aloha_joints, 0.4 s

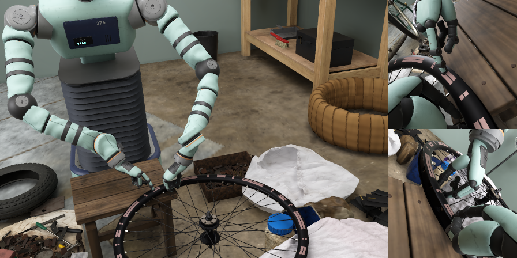R joints 71 22 -87 72 10 -35 74, 514 66 318, 7 8 -99, 67 74 10, 0, tips 28 65 79, 25 94 101, 5 34 54. L joints 59 44 -56 67 96 -51 -36, 542 191 311, -17 13 -98, -32 93 18, 4, tips 13 -27 104, 13 -52 105, 5 -36 62. Torso joints 6. Camera 1664 35 1116, -87 19 -45, 24 97 -6
[1.021, 0.762, -0.973, 1.172, 1.681, -0.899, -0.633, 0.05, 0.013, -0.027, 0.104, 0.013, -0.052, 0.105, 0.005, -0.036, 0.062, 1.245, 0.380, -1.510, 1.254, 0.178, -0.610, 1.294, 0.00, 0.028, 0.065, 0.079, 0.025, 0.094, 0.101, 0.005, 0.034, 0.054, 0.006]

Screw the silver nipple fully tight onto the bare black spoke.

[1.018, 0.766, -0.974, 1.181, 1.677, -0.897, -0.627, 0.00, 0.013, -0.035, 0.104, 0.014, -0.046, 0.105, 0.005, -0.036, 0.062, 1.255, 0.372, -1.523, 1.239, 0.203, -0.613, 1.286, 0.00, 0.028, 0.066, 0.079, 0.024, 0.088, 0.103, 0.005, 0.034, 0.055, 0.006]
